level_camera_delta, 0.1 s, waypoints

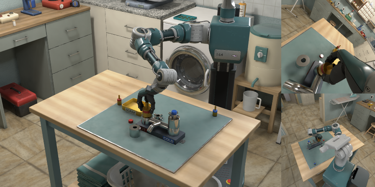R 15 893 1530, 1 100 1, -76 0 65, 38, tips 15 17 125, 24 69 126, 7 71 126, -10 41 66, -22 39 60. Base. Camera 1001, -1 47 88, 100 1 0

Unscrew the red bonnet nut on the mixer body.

R500499499499424501482t502523495i498489497m499490497r500500497l501500497 B500501500
